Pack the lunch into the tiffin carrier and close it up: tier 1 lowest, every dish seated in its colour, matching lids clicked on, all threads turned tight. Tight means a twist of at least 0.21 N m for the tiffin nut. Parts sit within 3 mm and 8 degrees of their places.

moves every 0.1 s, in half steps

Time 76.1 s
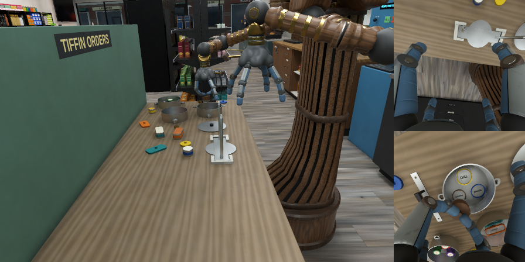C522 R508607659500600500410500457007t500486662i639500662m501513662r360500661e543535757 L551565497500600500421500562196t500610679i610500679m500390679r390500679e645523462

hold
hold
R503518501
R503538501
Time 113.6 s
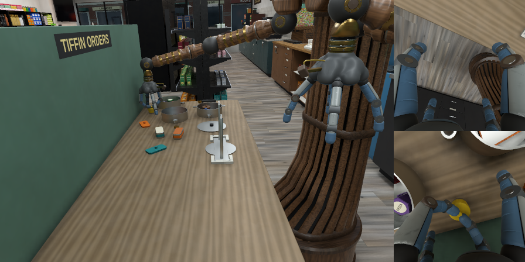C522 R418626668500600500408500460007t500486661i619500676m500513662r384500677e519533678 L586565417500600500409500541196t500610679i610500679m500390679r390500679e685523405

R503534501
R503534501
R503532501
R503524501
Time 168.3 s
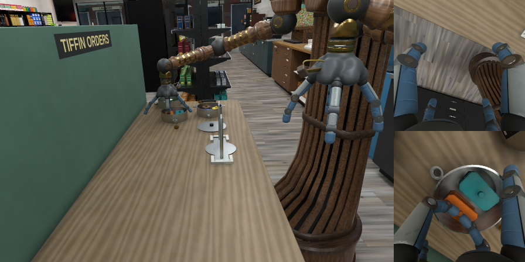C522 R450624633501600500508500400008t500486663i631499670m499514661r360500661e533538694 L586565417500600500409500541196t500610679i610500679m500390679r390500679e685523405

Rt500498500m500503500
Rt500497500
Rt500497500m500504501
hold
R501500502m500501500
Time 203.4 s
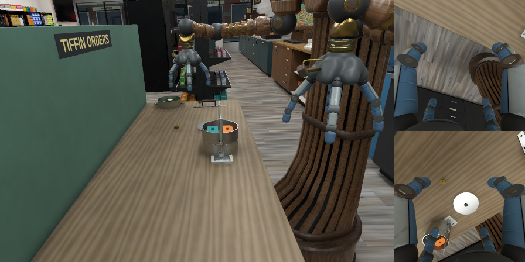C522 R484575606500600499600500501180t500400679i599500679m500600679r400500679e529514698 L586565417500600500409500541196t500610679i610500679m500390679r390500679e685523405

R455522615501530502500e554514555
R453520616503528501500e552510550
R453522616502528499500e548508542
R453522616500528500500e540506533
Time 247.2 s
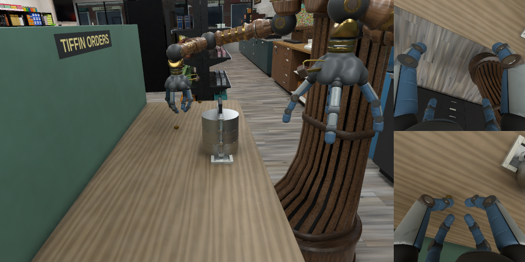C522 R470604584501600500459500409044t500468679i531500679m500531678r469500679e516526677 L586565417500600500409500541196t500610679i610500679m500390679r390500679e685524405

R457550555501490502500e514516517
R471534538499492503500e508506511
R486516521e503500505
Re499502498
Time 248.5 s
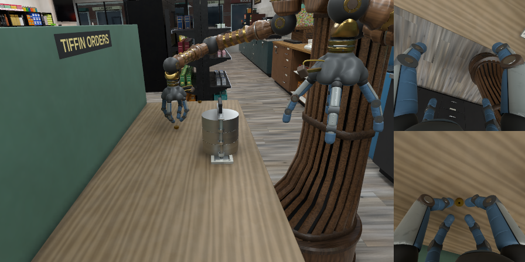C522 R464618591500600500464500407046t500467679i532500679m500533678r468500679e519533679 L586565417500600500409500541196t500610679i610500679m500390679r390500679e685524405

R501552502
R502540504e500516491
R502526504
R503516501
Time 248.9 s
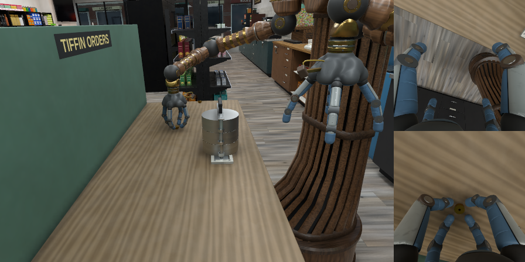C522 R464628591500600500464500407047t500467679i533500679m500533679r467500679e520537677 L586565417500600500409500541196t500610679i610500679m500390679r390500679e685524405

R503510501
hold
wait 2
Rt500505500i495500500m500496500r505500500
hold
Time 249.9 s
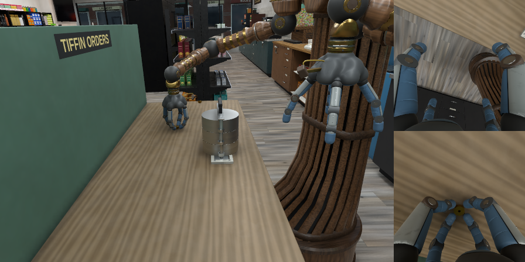C522 R464629591500600500464500407033t500475679i526500679m500527679r474500679e520538677 L586565417500600500409500541196t500610679i610500679m500390679r390500679e685524405

Rt500505500i494500500m500495500r505500500
Rt500505500i494500500m500495500r505500500
Rt500506500i494500500m500495500r506500500
Rt500502499i498500499m500499500r502500499
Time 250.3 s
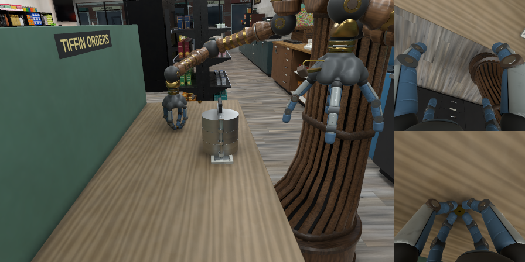C522 R464629591500600500464500407025t500479680i522500680m500523679r478500680e520538677 L586565417500600500409500541196t500610679i610500679m500390679r390500679e685524405

Rt500508495i487500493m500489494r513500493
Rt500515490i476499485m500478486r523499485
Rt500520487i469499480m500471481r530499480
Ri470500481m500473483r529499482
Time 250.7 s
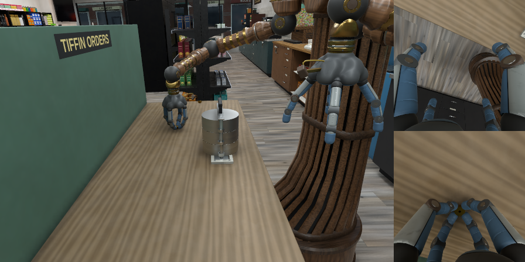C522 R464629591500600500464500407021t500481678i520500679m500521678r480500678e520538677 L585565417500600500409500541196t500610679i610500679m500390679r390500679e685524405

Rt500519489
hold
hold
R501480502
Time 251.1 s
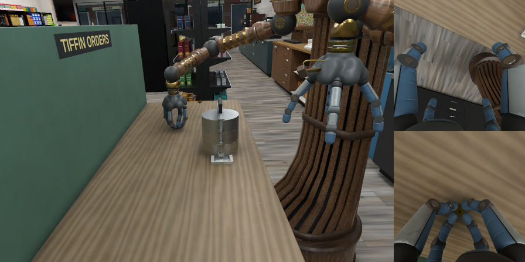C522 R464629591500600500464500407021t500481678i520500679m501521678r480500678e520538677 L586565417500600500409500541196t500610679i610500679m500390679r390500679e685524405

R503460501
R511444494500494500500
R522438486500484500500
R536438474500474500500e487462498
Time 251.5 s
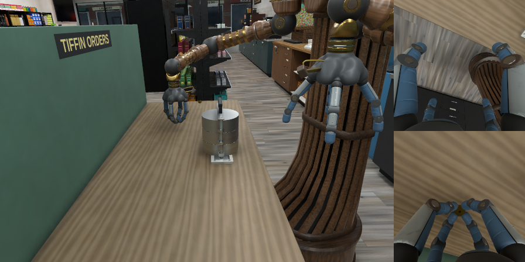C522 R466620590500600500467500406021t500481678i520500679m501521678r480500678e519533679 L586565417500600500409500541196t500610679i610500679m500390679r390500679e685524405

R550442462500464500500e485460492
R561436453500456500500
R567430448500450500500
R571428446499448498500
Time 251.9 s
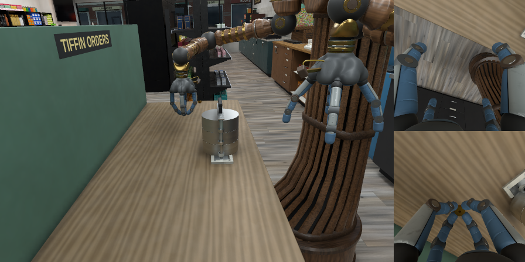C522 R477606581499600500495500400021t500481678i520500679m501521678r480500678e516525677 L586565417500600500409500541196t500610679i610500679m500390679r390500679e685524405

R571428446501448497500
R571428446501448497500e475458461
R571430446499448498500e476454459
R571430446499450498500
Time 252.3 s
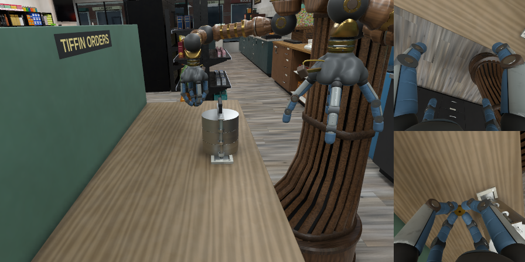C522 R494589567499600500539500408021t500481678i520500679m501521678r480500678e511515670 L586565417500600500409500541196t500610679i610500679m500390679r390500679e685524405

R571430446499450498500
R566436449499452498500
R563446453499454498500
R561456453500456500500e480470442
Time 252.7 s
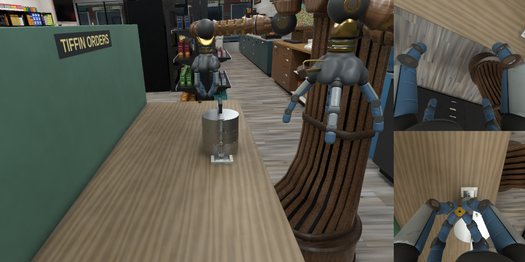C522 R509575555499600500570500429021t500481678i520500679m501521678r480500678e506508659 L586565417500600500409500541196t500610679i610500679m500390679r390500679e685524405

R560464454500458500500
R551472464499464498500i470501480m498474484r528499483
R537478476499474498500
R519490490499486498500
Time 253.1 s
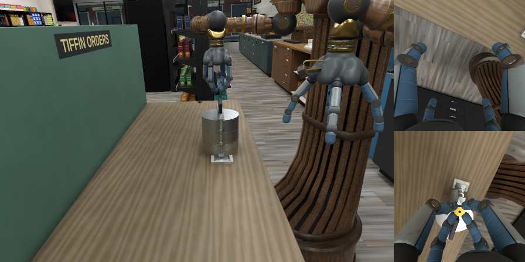C522 R520569546499600500587501450021t500481678i520501679m499521678r480500679e503504649 L586565417500600500409500541196t500610679i610500679m500390679r390500679e685524405

R506496499
hold
Ri471499482m501474484r529500482
hold
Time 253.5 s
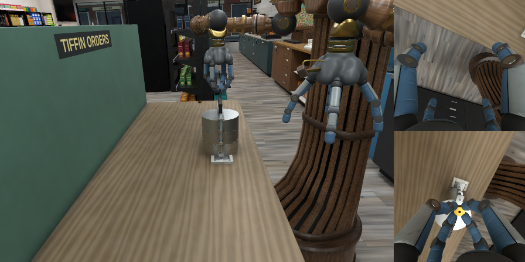C522 R520569546500600500588500452021t500481678i519501678m499521678r479500679e503504649 L585565417500600500409500541196t500610679i610500679m500390679r390500679e685524405

hold
R501522502e498506496
R502544504
R502546504
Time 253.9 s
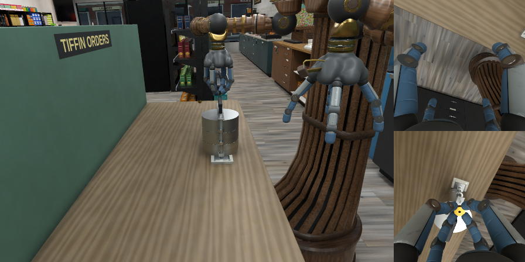C522 R520572546500600500588500452021t500481678i520500679m500521678r479500679e503506649 L586565417500600500409500541196t500610679i610500679m500390679r390500679e685524405

R500538504
R502526504
R504518503
hold
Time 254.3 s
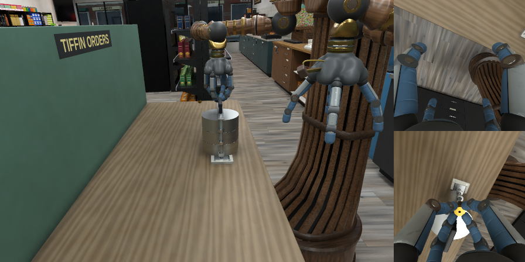C522 R520580546500600500588500452021t500481678i520500679m500521678r479500679e504510649 L586565417500600500409500541196t500610679i610500679m500390679r390500679e685524405

R501500502
hold
hold
R502504504
R502508504500502500500
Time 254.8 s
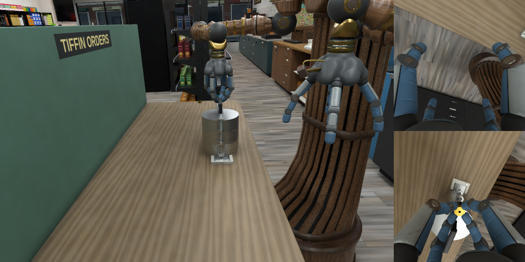C522 R520581546500600500588500452021t500481678i520500679m500521678r479500679e504511649 L586565417500600500409500541196t500610679i610500679m500390679r390500679e685524405

R501506502500514500500
R501502502500528500500
R501500502500532500500
R501500502500532500500
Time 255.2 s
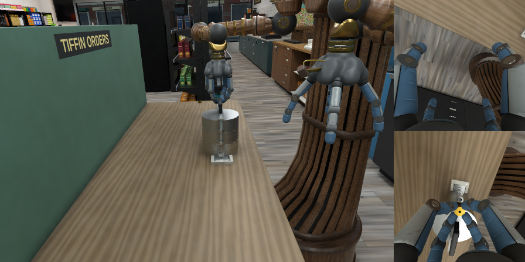C522 R520582546500600500580500440021t500481678i520500679m500522678r480501679e504512649 L586565417500600500409500541196t500610679i610500679m500390679r390500679e685524405

R501500502500534500500
R501500502500534500500e499500498
R501500502500532500500
R501500502500532500500
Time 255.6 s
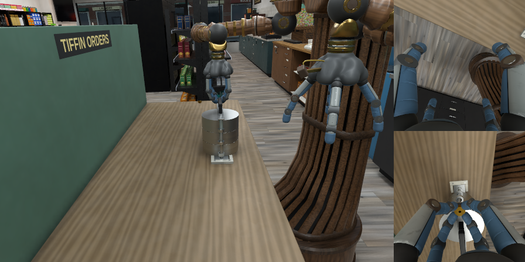C522 R520582546500600500560500420021t500481678i520500679m501521678r480501679e504512649 L586565417500600500409500541196t500610679i610500679m500390679r390500679e685524405

R499500503500532500500
R499500503498530501500
R501500502498520501500
hold
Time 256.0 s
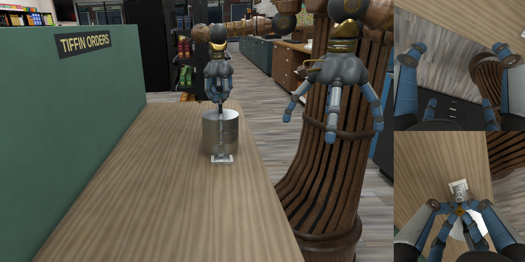C522 R520582546500600500543500409021t500481678i520500679m501521678r480501679e504514649 L586565417500600500409500541196t500610679i610500679m500390679r390500679e685524405

Rm498474484r528498481
hold
Rt500514492i477501486m499480489r522498487
Rt500505498i492500496m500493497r508500497
Rt500499500i501500500m500501500r499500500
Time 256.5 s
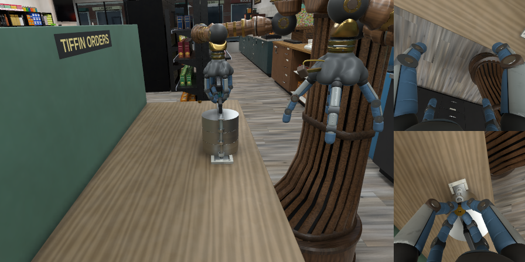C522 R520582546500600500542500409022t500480679i521500679m501522678r480501679e504514649 L586565417500600500409500541196t500610679i610500679m500390679r390500679e685524405

Rt500499500i501500500m500501500r499500500
Rt500499499i501500499m500502499r498500499
Rt500498499i501500499m500502499r498500499
Rr498500500
Rt500498500i501500500
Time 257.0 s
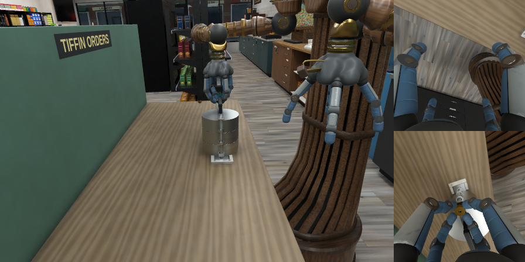C522 R520582546500600500542500409029t500477678i524500679m501525677r477501678e504514649 L586565417500600500409500541196t500610679i610500679m500390679r390500679e685524405

Rt500499500m500499500
Rm500498500
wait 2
R501486502
R503470501m500499500
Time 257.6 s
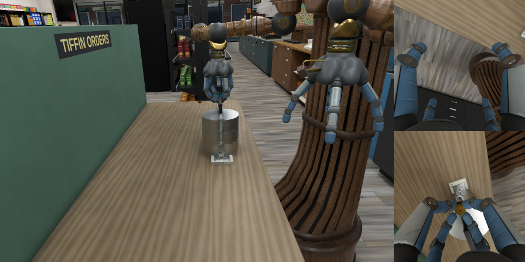C522 R520580546500600500542500409027t500477678i524500679m501523678r476501679e504513649 L586565417500600500409500541196t500610679i610500679m500390679r390500679e685524405

R505464502e498476492
R505468502m499500501r499500500e498474492
R503482501t500499501m499501501e498486496
R501494502e500500491
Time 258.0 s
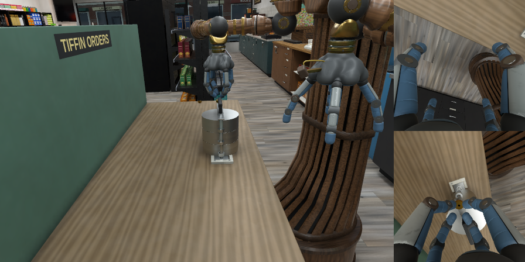C522 R521575546500600500542500409028t500476679i524500679m500524678r476501679e503509649 L586565417500600500409500541196t500610679i610500679m500390679r390500679e685524405

hold
R502500504500500500500m500501500
Rr500499500
hold
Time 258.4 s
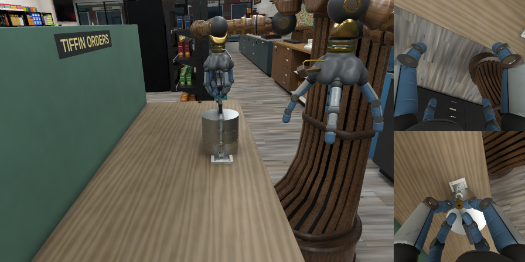C522 R521575546500600500542500409029t500476679i524500679m500524678r476500679e503509648 L586565417500600500409500541196t500610679i610500679m500390679r390500679e685524405

R501498502500478500500t500505500i495500500m500496500r505500500
R501498502500442500500
R501498502500416500500t500506500i494500500r505500500e499500498
R502498504500408500500t500506500i494500500m500496500r505500500
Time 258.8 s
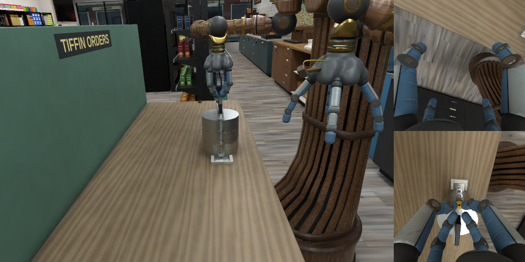C522 R521575546500600500579500438020t500481679i519500679m500521678r480500679e503509648 L586565417500600500409500541196t500610679i610500679m500390679r390500679e685524405

R502500504500406500500t500505500i494500500m500496501r505500500e499494498
R501502502500406500500t500506500i494500500m500496501r505500500
R501504502498408501500m500495500r506500500
R502506504498408501500t500501499i498500499r502500499e501502497
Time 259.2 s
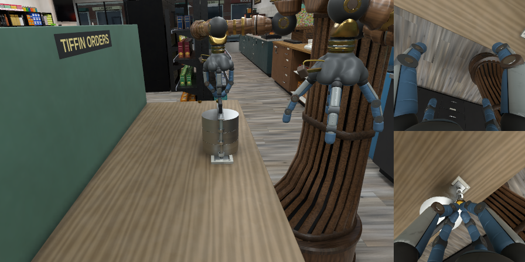C522 R521575546500600500600500496010t500487679i514500680m500517680r485500679e503509648 L586565417500600500409500541196t500610679i610500679m500390679r390500679e685524405

R502506504500408500500t500501499i498500499m500496499r503500499
R502504504500408500500m500497500r502500500
R503504501498406501500t500501500e500500496
R501502502498406501500m500498500
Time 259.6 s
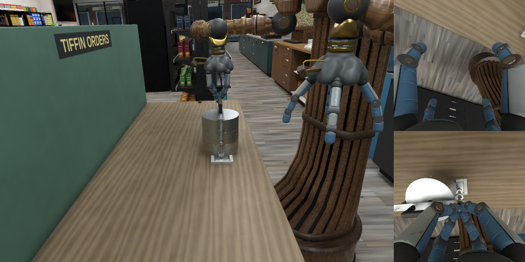C522 R521577546500600500572500569007t500487679i513500679m500513680r487500680e503509648 L586565417500600500409500541196t500610679i610500679m500390679r390500679e685524405

R502500504500408500500e499494498
R502500504500408500500r501500499
R501502502498408501500
R501504502498416501500e500498500
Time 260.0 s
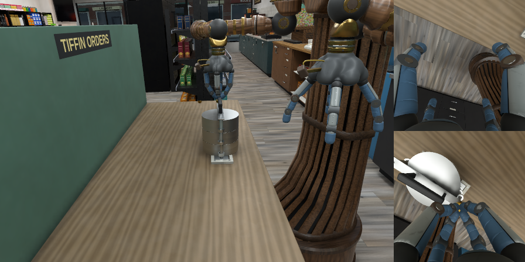C522 R521578546500600500511500599006t500487679i513500679m500513680r487500679e503509648 L586565417500600500409500541196t500610679i610500679m500390679r390500679e685524405

R502508504500450500500
R502510504500492500500
R502508504500542500500
R501506502500578500500
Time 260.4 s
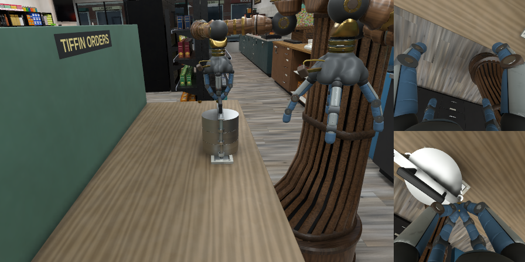C522 R520578546500600500518500598005t500487679i513499679m501512679r487500679e503509648 L586565417500600500409500541196t500610679i610500679m500390679r390500679e685524405

R503506501500592500500e499510498
R504506503500596500500
R504506503500596500500m499500500
R504506503500596500500m498500500e500512500
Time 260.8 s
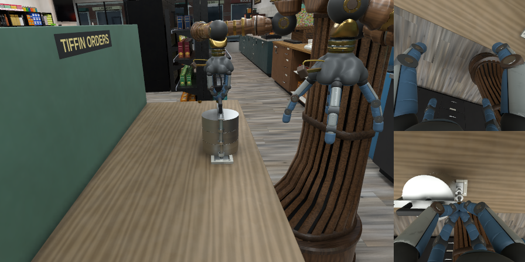C522 R521578546500600501578500563005t500487679i513499679m501512679r488500679e503510648 L586565417500600500409500541196t500610679i610500679m500390679r390500679e685524405

R501506502498596501500i499501500
R501506502498594501500i499502500e500506500
R503506501500594500500
R503506501499596498500i499502500
